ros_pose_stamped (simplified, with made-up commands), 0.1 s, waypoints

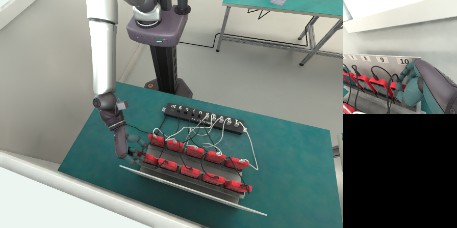R 718 219 195, 4 75 -66, 100 2 8, 0, tips 19 36 106, 19 54 108, 7 45 63, -10 43 55, -22 42 51. Base. Camera 796 372 754, -42 -18 -89, -28 96 -6
pose: {position: {x: 0.7176, y: 0.2194, z: 0.1946}, orientation: {x: -0.627, y: -0.660, z: -0.314, w: 0.269}}
gripper: {position: 0.0000}
thumb: {thumb_x: 0.0194, thumb_y: 0.0365, thumb_z: 0.1058}
index: {index_x: 0.0191, index_y: 0.0536, index_z: 0.1078}
middle: {middle_x: 0.0067, middle_y: 0.0452, middle_z: 0.0630}
ring: {ring_x: -0.0098, ring_y: 0.0432, ring_z: 0.0554}
little: {little_x: -0.0223, little_y: 0.0419, little_z: 0.0510}
base: {forward: 0.0000, left: 0.0000, turn_left: 0.000}

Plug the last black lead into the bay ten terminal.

pose: {position: {x: 0.7164, y: 0.2202, z: 0.1885}, orientation: {x: -0.632, y: -0.666, z: -0.301, w: 0.257}}
thumb: {thumb_x: 0.0185, thumb_y: 0.0545, thumb_z: 0.0949}
index: {index_x: 0.0229, index_y: 0.0356, index_z: 0.0948}
middle: {middle_x: 0.0067, middle_y: 0.0452, middle_z: 0.0629}
ring: {ring_x: -0.0107, ring_y: 0.0440, ring_z: 0.0554}
little: {little_x: -0.0214, little_y: 0.0419, little_z: 0.0507}
base: {forward: -0.0001, left: 0.0002, turn_left: 0.000}
